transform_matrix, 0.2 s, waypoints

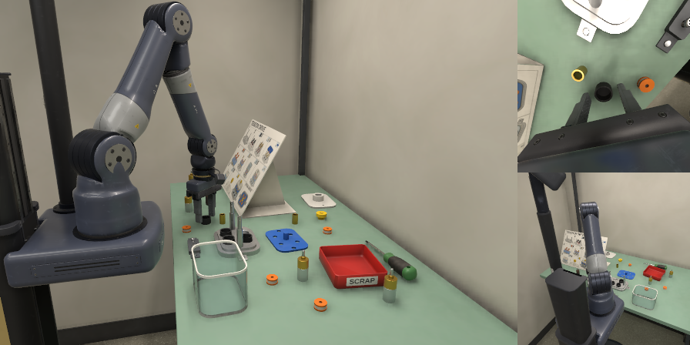R 300 210 846, 0 0 -100, -71 -70 0, 52. Base. Camera 212 -859 1276, 23 94 -27, 97 -23 0
matrix: 0.705 -0.710 -0.003 0.300 -0.710 -0.705 0.002 0.210 -0.003 0.001 -1.000 0.846; gripper: 0.052
base: 0.000 0.000 0.000

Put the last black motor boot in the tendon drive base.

matrix: 0.705 -0.710 0.010 0.300 -0.710 -0.705 0.007 0.210 0.003 -0.012 -1.000 0.843
